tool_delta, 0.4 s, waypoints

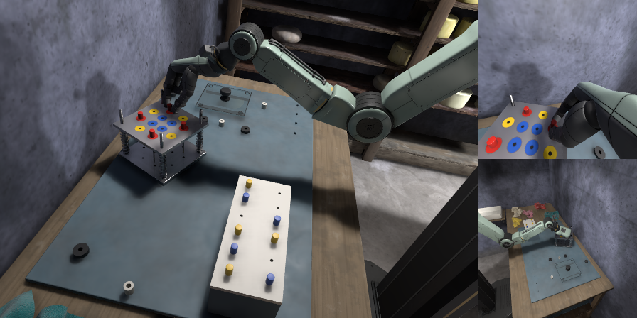R -124 471 738, -34 88 -32, -68 0 73, 3, tips 18 39 149, 22 70 150, 8 52 82, -14 50 73. Base. Camera 1493, 8 66 75, 99 -12 0

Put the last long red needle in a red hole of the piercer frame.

R500500501500500500508t501494500i499505500m500499505r500498506 B500500500
